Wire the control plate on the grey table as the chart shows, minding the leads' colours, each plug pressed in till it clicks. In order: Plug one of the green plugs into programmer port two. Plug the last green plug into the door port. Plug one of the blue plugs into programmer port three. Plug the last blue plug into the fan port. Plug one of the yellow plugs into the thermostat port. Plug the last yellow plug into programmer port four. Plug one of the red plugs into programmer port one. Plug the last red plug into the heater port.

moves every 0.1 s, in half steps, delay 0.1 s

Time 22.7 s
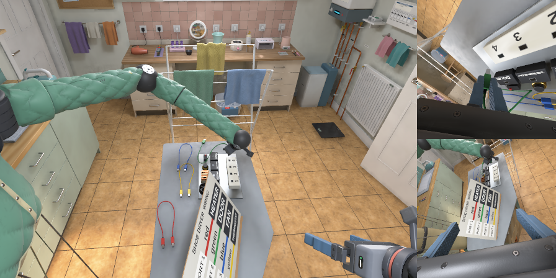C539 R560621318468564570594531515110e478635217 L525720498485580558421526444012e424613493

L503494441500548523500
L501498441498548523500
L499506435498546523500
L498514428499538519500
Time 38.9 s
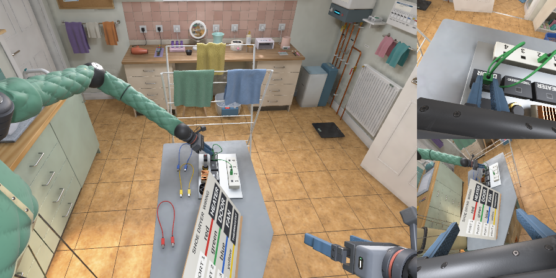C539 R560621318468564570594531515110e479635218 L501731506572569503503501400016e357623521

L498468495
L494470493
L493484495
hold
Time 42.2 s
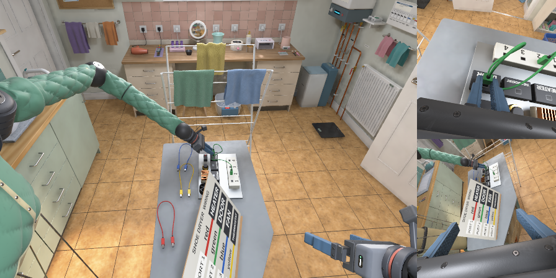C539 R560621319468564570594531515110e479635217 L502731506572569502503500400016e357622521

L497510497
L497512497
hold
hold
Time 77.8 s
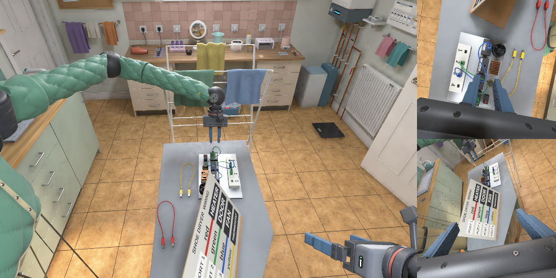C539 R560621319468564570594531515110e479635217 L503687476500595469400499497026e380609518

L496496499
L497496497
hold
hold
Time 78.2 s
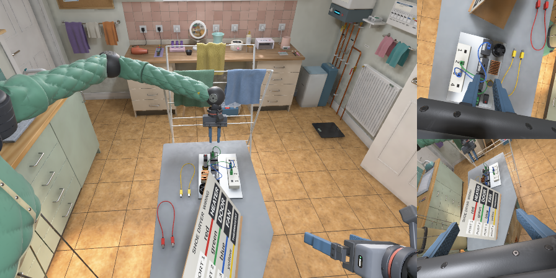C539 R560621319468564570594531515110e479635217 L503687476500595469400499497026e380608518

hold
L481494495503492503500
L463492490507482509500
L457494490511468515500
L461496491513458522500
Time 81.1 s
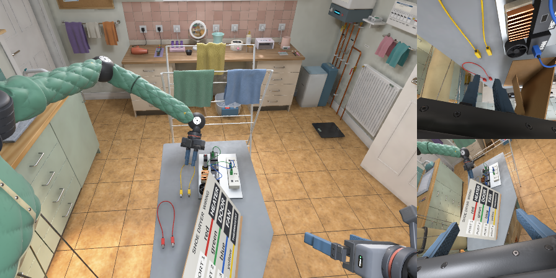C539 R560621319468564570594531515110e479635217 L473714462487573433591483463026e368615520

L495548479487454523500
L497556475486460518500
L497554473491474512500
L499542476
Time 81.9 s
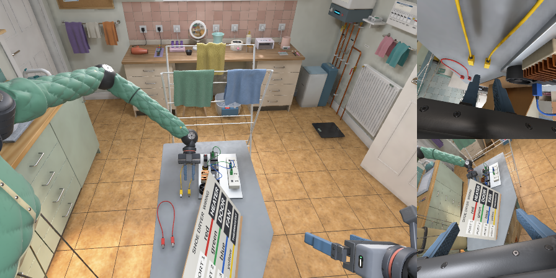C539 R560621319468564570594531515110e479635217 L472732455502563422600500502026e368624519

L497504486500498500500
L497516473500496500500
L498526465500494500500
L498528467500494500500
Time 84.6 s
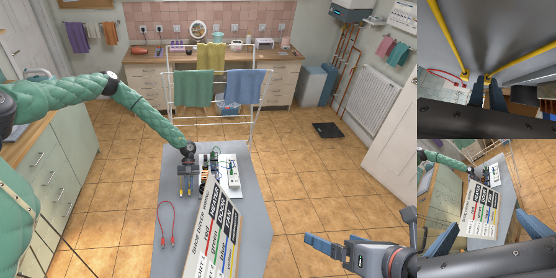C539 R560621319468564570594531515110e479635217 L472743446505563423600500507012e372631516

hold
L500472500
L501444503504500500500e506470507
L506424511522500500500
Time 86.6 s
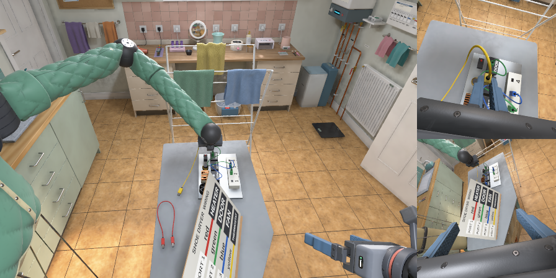C539 R560621318468564570594531515110e479635217 L499703487498580560600500504012e403592509

Re507502520 L517604524506502500500
L503588508
L496564500
L496532499
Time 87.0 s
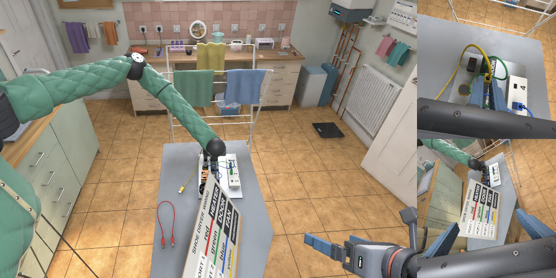C539 R560622319468564570594531515110e478636217 L503723492498577564600500503012e410604504

hold
hold
L497498497
hold
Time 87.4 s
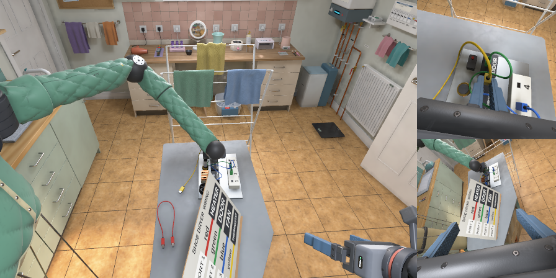C539 R560621318468564570594531515110e478636217 L503725492499577564600499503012e411607503

hold
hold
L496498499
hold
hold
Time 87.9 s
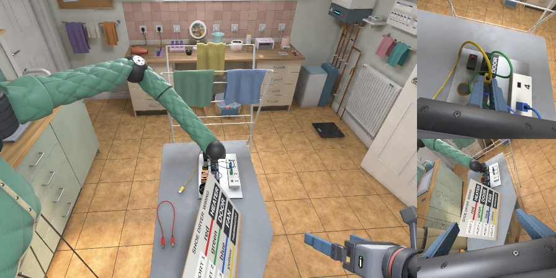C539 R560621318468564570594531515110e478636217 L503726492499577564600500503012e411607503

L498496499
hold
L498500499
L499508497502500501500
L498512495
L498512493
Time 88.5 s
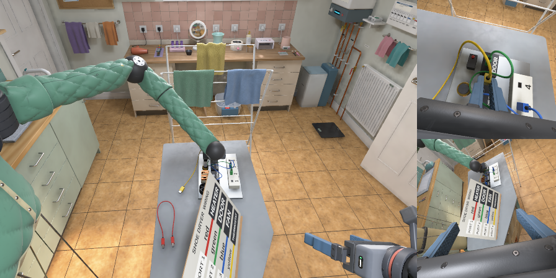C539 R560621318468564570594531515110e478636217 L503727492498577564600500503012e412608502

L498508489e530512477
L498502482e527510480
L500498478e524510481
L498498478
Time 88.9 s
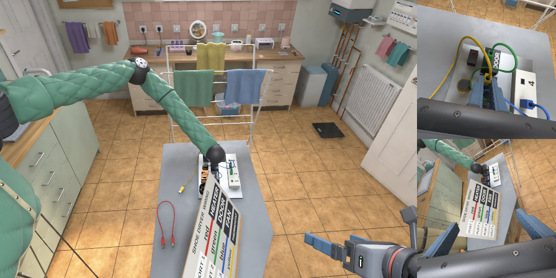C539 R560621318468564570594531515110e479636217 L503729489498576564600500503012e414608501

L499496480
L498498484
L498496493
L497494503
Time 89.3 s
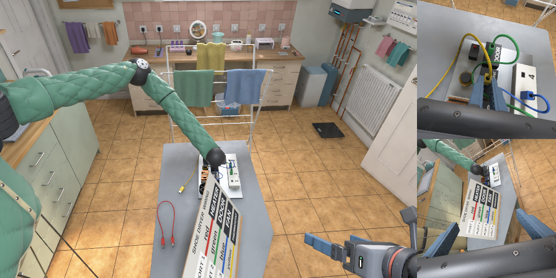C539 R560621318468564570594531515110e479636217 L503730485498577564600500503012e415609500

L497496507
L498496506
L499498504
L497502501
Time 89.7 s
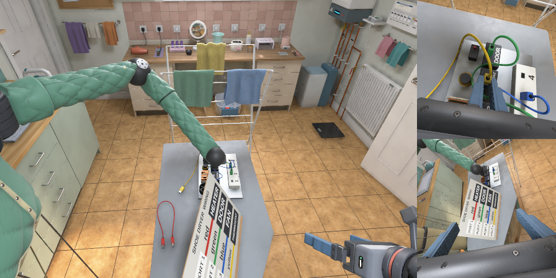C539 R560621318468564570594531515110e479636217 L503729486498577564600500503012e415609500

L498506499
L498508499
L498506499
L498504499500500500500
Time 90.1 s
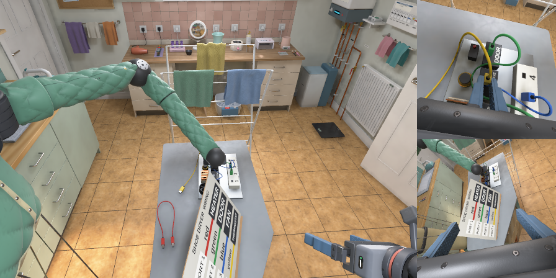C539 R560621318468564570594531515110e479636217 L503731487498576564600500503012e415610500

hold
hold
L497504501
L497508501
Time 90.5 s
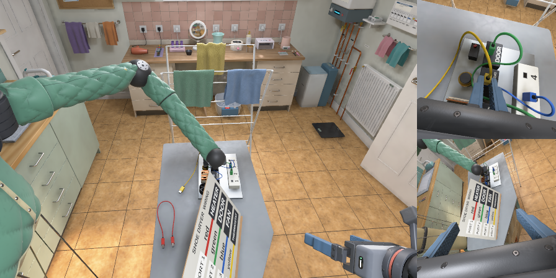C539 R560621318468564570594531515110e479636217 L503731486497576565600501503012e416610499

L497510501
L497510501
L497512501
L499512502
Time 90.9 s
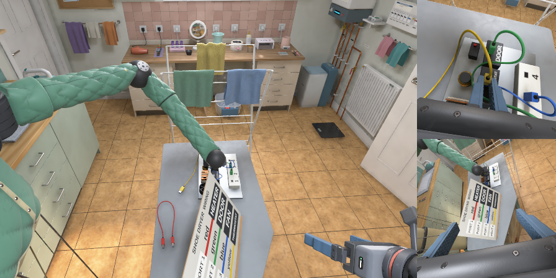C539 R560621318468564570594531515110e479636217 L503733486497576565600501503012e416611499

L499512502
hold
hold
hold
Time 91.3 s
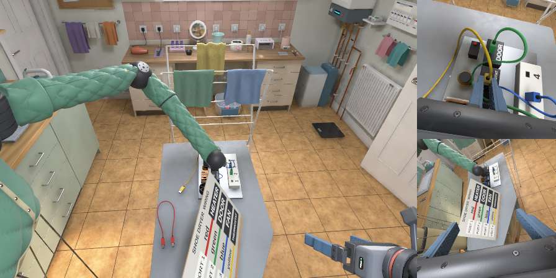C539 R560621318468564570594531515110e479636218 L503734486497576565600501503012e417612499

L497500501
L497498501498500499514
hold
hold
hold
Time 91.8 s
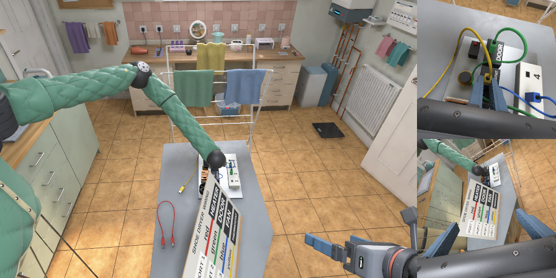C539 R560621318468564570594531515110e479636217 L503734487497577564600501503022e416612499

L498492495
L498476482
L498456465
L500436449492500499500e510476495
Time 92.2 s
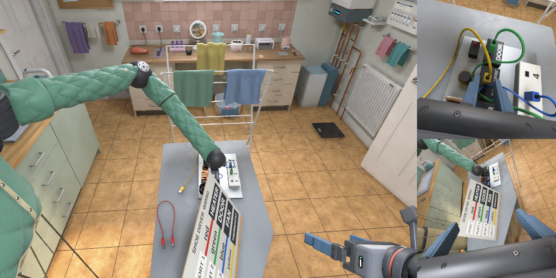C539 R560621318468564570594531515110e479636217 L503732485497577564600501503026e416611499

L500426440479500498500e498466506
L500426449464500499500
L499436463451500500500
L498438478442500499500
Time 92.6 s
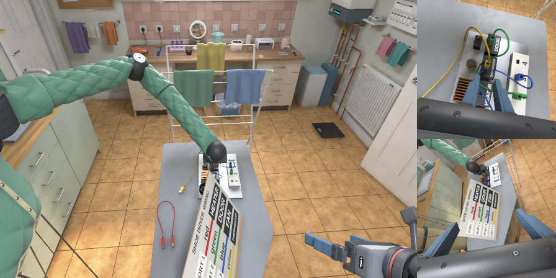C539 R560621318468564570594531515110e479636217 L503718474498585552600500503026e412603503

L498432482445500498500
L499414485460500498500e467480519
L500398483478500500500
L500402483491500501500
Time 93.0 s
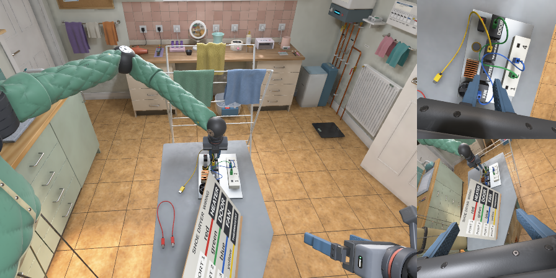C539 R560621319468564570594531514110e478636217 L503703470500598518600500502026e398599511

L499420485
L497454490
hold
hold
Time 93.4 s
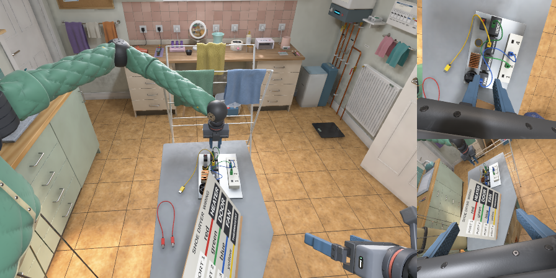C539 R560621318468564570594531515110e478636217 L504687467500599514600500502026e394593513

hold
L477494504496500500500
L453492505489504500500
L436496505477510500500
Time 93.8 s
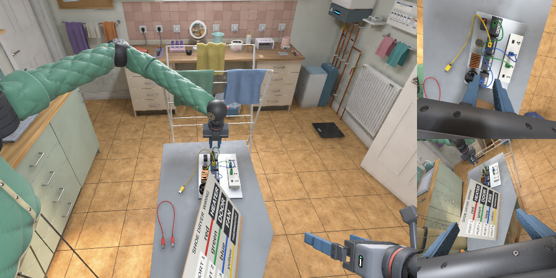C539 R560621319468564570594531515110e479635217 L502687468499599513600501503026e392594514

Re510498519 L430506503466514500500e438514523
L430518503459518501500
L433532502454520504504
L441546499452520507500
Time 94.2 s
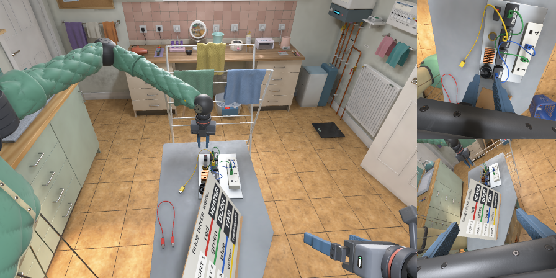C539 R560621318468564570594531515110e478636217 L488689469499600490600500492026e375596520

L446558496452520507500
L452568490454518508500
L455572489458518509500
L458578486459518512500
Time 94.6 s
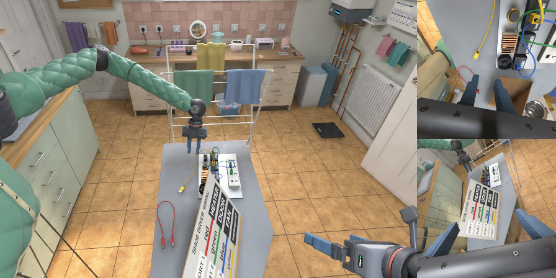C539 R560621319468564570594531514110e479635217 L476701468490590458597500478030e367604522

L464582482461516513500e553554480
L473582477471512508500e556556477
L477580476481510505500e552556475
L480566475
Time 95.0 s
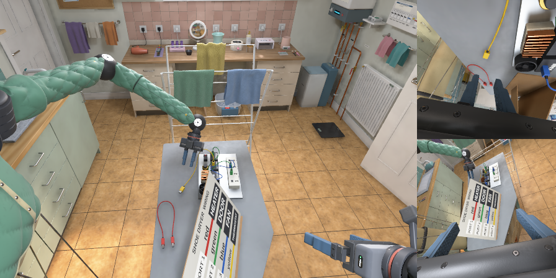C539 R560621319468564570594531515110e479636217 L469719465477574436594500466030e372614519

L488542480
L492520488500500500500
hold
hold
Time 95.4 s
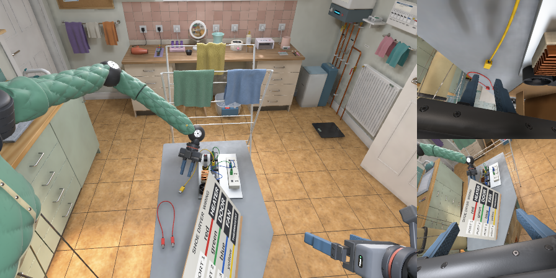C539 R560621319468564570594531515110e479636217 L466731461475570434593500464030e376620517

hold
hold
hold
hold
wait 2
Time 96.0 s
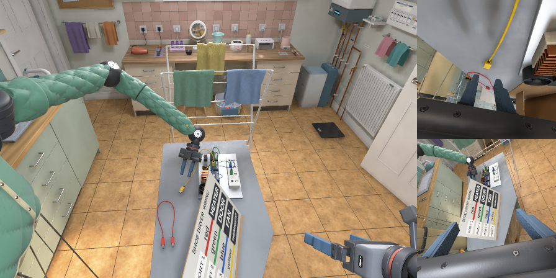C539 R560621319468564570594531515110e479636217 L467731461475570434593500464030e376620517

L493512480502500501500
L485532462502502501500
L482548457
L484552464
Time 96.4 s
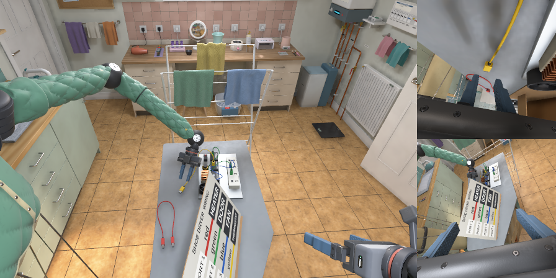C539 R560621318468564570594531515110e479636217 L465736456474571434593500463030e377622516

L490540477
L494522487
L498506495
hold
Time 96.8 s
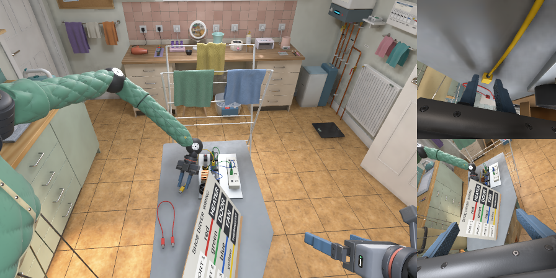C539 R560621319468564570594531515110e479635217 L463743452474571434593500463030e380626515

hold
L498496499500502500470
hold
hold
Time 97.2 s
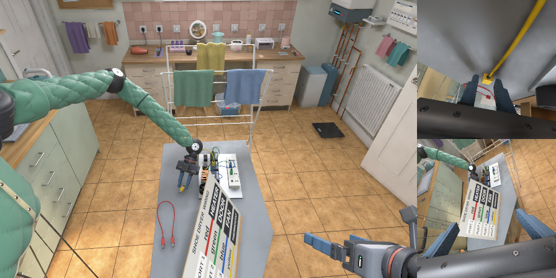C539 R560621318468564570594531515110e479636217 L463744452473571434593500462022e380627514

hold
hold
hold
L500472500
L507444505504502500500
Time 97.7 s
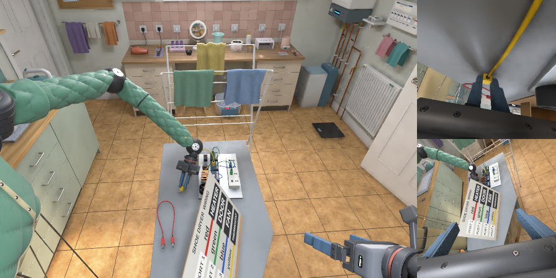C539 R560621319468564570594531515110e479636217 L463743452473570434593500462016e380627514

L518424515515510495500
L529416524524520488500
L536426533532526482500e535448498
L545436539538532478500e541452494
